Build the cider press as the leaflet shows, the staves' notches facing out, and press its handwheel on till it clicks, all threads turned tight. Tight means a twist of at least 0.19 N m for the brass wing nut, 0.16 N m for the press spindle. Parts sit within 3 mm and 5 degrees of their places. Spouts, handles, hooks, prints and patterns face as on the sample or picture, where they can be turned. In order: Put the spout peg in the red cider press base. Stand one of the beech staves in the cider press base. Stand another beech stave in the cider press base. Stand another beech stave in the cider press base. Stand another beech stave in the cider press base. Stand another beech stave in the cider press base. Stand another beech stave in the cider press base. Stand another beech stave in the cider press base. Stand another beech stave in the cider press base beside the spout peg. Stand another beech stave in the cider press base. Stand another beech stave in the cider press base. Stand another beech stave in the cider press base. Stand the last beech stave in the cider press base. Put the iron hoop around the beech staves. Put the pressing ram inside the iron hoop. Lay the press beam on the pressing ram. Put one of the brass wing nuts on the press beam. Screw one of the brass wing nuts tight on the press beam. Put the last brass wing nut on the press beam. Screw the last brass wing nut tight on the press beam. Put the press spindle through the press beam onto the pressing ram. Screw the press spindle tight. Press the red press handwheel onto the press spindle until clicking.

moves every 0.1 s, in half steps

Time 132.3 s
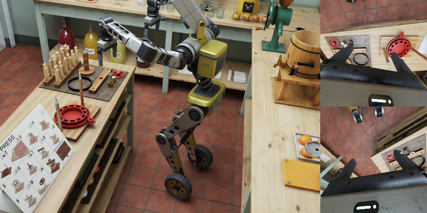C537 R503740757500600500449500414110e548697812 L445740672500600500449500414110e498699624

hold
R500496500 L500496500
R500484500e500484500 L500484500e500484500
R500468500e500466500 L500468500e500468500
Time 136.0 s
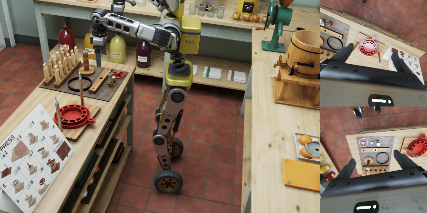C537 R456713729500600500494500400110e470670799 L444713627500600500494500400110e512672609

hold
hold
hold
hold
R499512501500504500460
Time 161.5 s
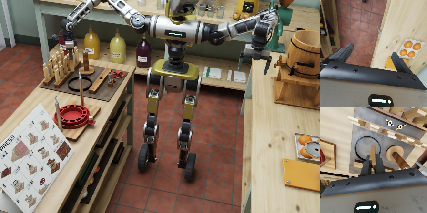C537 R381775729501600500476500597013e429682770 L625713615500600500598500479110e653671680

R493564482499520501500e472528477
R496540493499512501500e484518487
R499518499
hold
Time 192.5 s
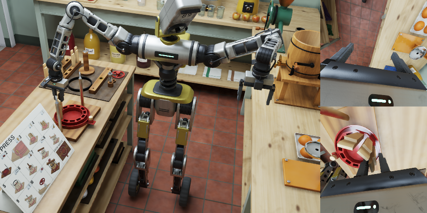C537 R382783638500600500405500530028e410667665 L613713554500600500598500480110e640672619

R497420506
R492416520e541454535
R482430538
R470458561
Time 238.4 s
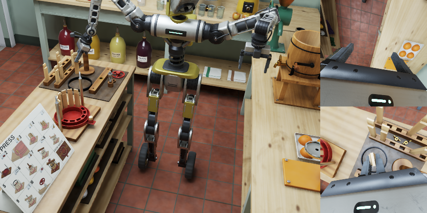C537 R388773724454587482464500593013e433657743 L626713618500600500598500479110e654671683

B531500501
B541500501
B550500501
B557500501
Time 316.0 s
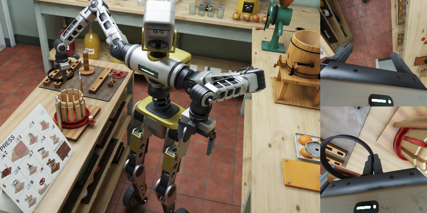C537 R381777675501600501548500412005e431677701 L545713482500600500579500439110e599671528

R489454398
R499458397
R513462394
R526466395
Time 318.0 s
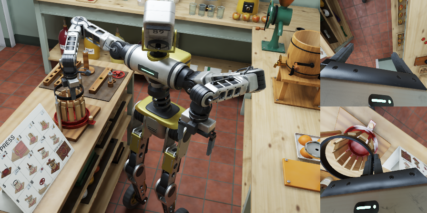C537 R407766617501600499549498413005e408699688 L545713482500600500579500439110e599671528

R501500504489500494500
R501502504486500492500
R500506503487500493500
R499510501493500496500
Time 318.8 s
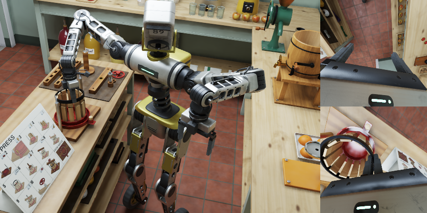C537 R408772617507599487548485414005e412691691 L545713482500600500579500439110e599671528

R500510500
R500502500
hold
hold
R500500500499500499510
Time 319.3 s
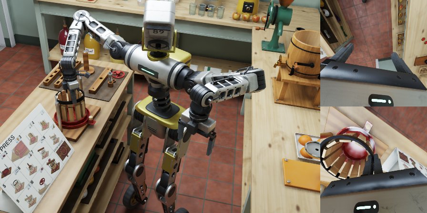C537 R408772617507599488548486414005e411692691 L545713482500600500579500439110e599671528

R500500500499500499508
R500502500500500500500
hold
R500498500
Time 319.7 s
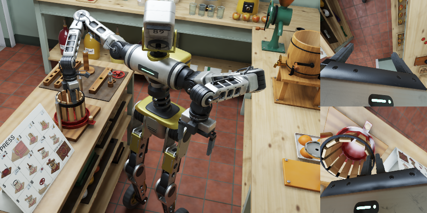C537 R408772617507599487548485414013e412691691 L545713482500600500579500439110e599671528

R500486500
R499474504
R492470520
R482472538501500501500
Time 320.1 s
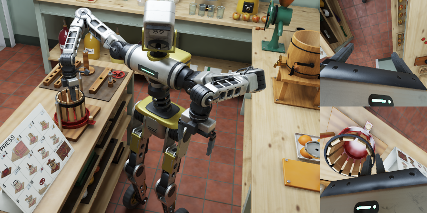C537 R407769618507599487548485414013e414687692 L545713482500600500579500439110e599671528

R470476566
R465482589503500500500
R463486602503500500500
R466490605504500501537
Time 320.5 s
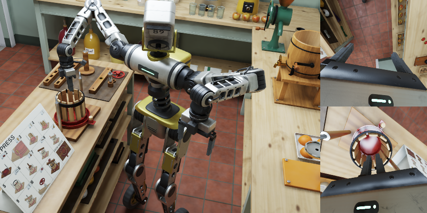C537 R400764637507599489548487413013e428675698 L546713482500600500579500439110e599671528

R469494607
R472496607503500503500
R474498607503500503500
R477498607504498501500
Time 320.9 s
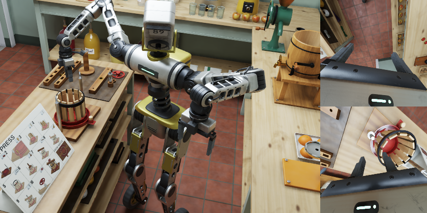C537 R394763660505599490548489413050e441671703 L545713482500600500579500439110e599671528

R482498609504498501500
R483500610504500501500
R486502610504500501500
R489502610504500501500
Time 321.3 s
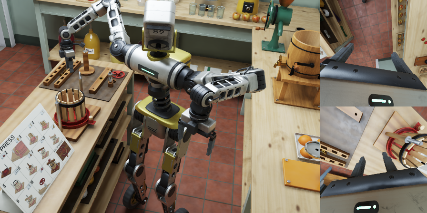C537 R390763683504600492548491413050e448673706 L546713482500600500579500439110e599671528

R491502610506500503500
R494502610
R497504610504500501500
R501506609504500501500
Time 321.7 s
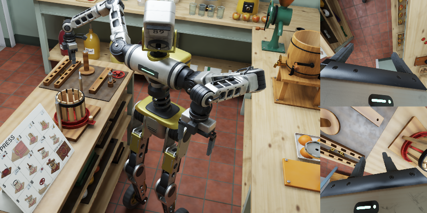C537 R389763707503600495548494413050e452676709 L545713482500600500579500439110e599671528

R504508609
R506508610504500501500
R508510610
R513510609504500501500
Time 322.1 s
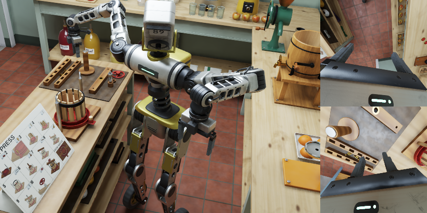C537 R391765731502600497549496413050e453683712 L545713482500600500579500439110e599671528

R516512609506500503500
R518516606
R520520599
R518524586503500503500
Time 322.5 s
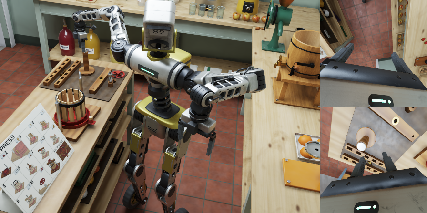C537 R395769754501600499549498413050e451693715 L546713482500600500579500439110e599671528

R514524559
R508520531
R503510511
hold
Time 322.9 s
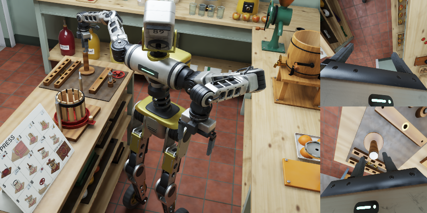C537 R397773762499600500549500413050e449700715 L545713482500600500579500439110e599671528

hold
R497512500501500499500
R497528500
R497542497
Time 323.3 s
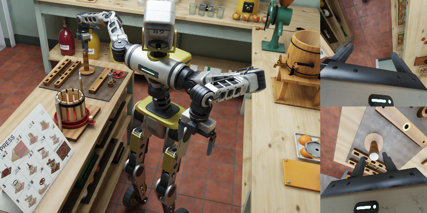C537 R397775762500600500549500413050e448701715 L545713482500600500579500439110e599671528

R499548499
R500544500
R500534500
R500518500
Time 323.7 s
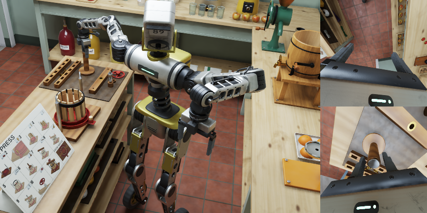C537 R396784762500600500549500413050e447707715 L545713482500600500579500439110e599671528

hold
hold
R500498500500500500460
R500500500500500500460
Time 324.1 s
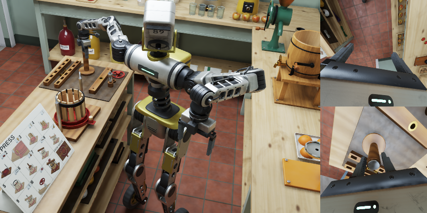C537 R396785762500600500549500413033e446707715 L545713482500600500579500439110e599671528

R500500500500500500460
R500500500500500500490
R500500500500500500490
R500500500500500500490
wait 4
R500486500
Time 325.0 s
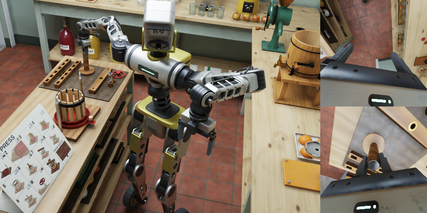C537 R396785762500600501549500413033e447707715 L545713482500600500579500439110e599671528

R499470499e503470497
R494444486e507450499
R489422469
R482414450
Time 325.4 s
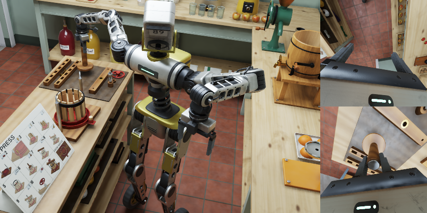C537 R395774759500600501549500413033e448698715 L545713482500600500579500439110e599671528

R479418436
R477426424
R476432417
R479440411
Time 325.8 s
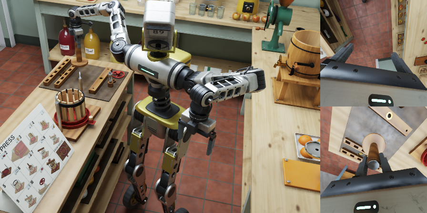C537 R390756741500600501549501413033e453684712 L545713482500600500579500439110e599671528

R482446408
R484450405e507450479
R484452402
R489456401
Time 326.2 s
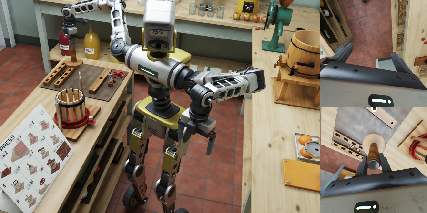C537 R386747723500600501549501413033e454673708 L545713482500600500579500439110e599671528

R492458398
R494462398
R497464398e500478486
R501468397e500502503
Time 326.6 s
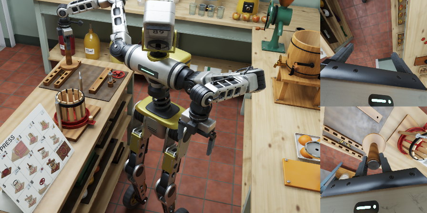C537 R385739701500600501549501413033e455666704 L545713482500600500579500439110e599671528

R506470395e496526516
R507474394e484540521
R509476395e473546521
R513480394e459552518
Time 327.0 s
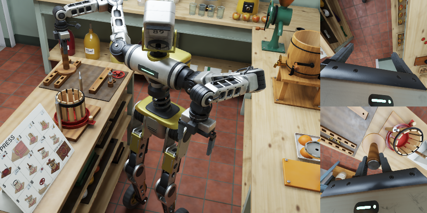C537 R387732675500600501549501413033e452673707 L545713482500600500579500439110e599671528

R517482395e450540507
R521486394e449516491
R526492395
R530500394
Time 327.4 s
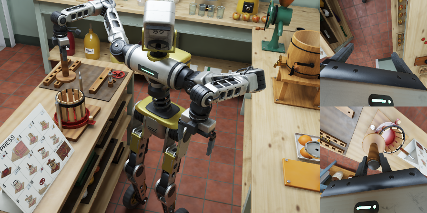C537 R392730653500600501549501413033e441678706 L545713482500600500579500439110e599671528

R531510398
R533524408
R530536425
R521536453
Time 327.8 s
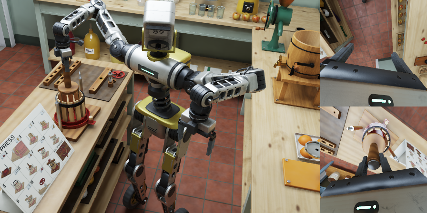C537 R398736635500600501549501413033e429678700 L545713482500600500579500439110e599671528

R510530479
R503516494
R500506500
hold
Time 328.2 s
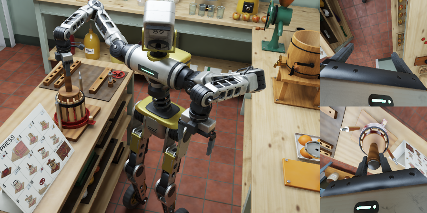C537 R399739633500600501549500413033e426679699 L545713482500600500579500439110e599671528

hold
R500508500
R501520499
R501532499
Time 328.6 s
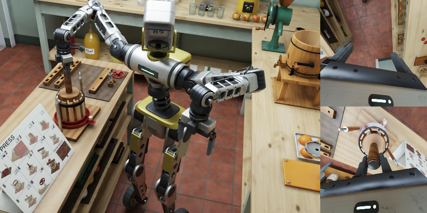C537 R399741633500600500549500413033e426680699 L545713482500600500579500439110e599671528

R500542500
R500560500
R500578500
R501588499
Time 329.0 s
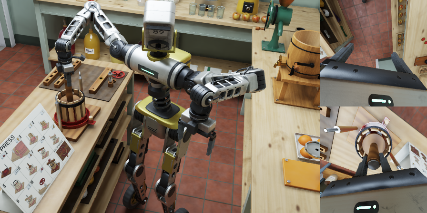C537 R399757633500600501549500413033e423681698 L545713482500600500579500439110e599671528

R503586500
R501572501
R500558500
R500546500
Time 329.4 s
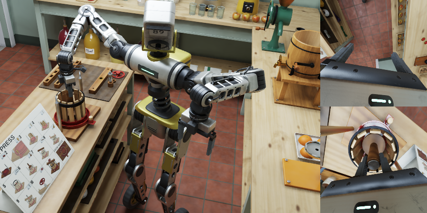C537 R399772633500600501549500413033e418685695 L545713482500600500579500439110e599671528

R500540500
R500534500
R501528499
R500514500
